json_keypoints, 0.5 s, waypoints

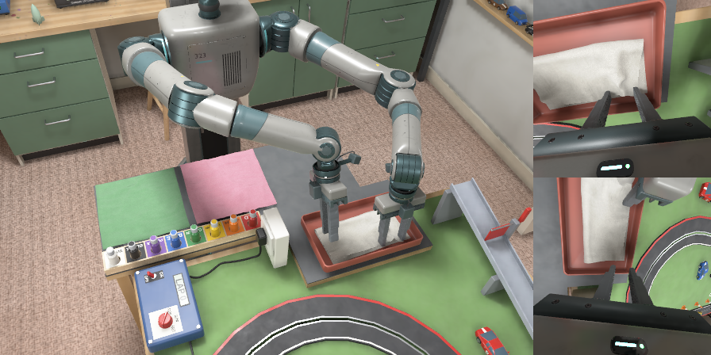R 758 124 100, 37 0 -93, 93 -1 37, 31. L 784 315 20, 13 0 -99, 1 100 0, 53. Camera 1376 -290 1130, -62 23 -75, 33 94 1
{"right": {"points": [712.8, 124.4, 211.2, 733.8, 124.1, 90.3, 781.4, 123.5, 109.5]}, "left": {"points": [767.5, 315.3, 138.6, 783.9, 351.3, 19.7, 783.3, 278.7, 19.8]}}

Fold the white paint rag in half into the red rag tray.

{"right": {"points": [713.0, 124.5, 210.8, 734.1, 124.4, 89.9, 781.7, 123.7, 109.1]}, "left": {"points": [767.2, 321.0, 137.2, 783.5, 359.9, 18.2, 782.9, 281.3, 18.3]}}
